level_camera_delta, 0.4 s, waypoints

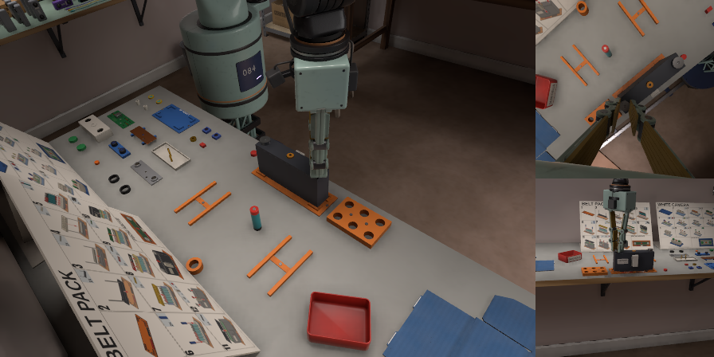R 57 485 520, 0 100 -1, 4 1 100, 22. Base. Camera 606, -7 71 70, 100 9 0

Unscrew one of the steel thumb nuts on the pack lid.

R500499500501425500494 B500500500
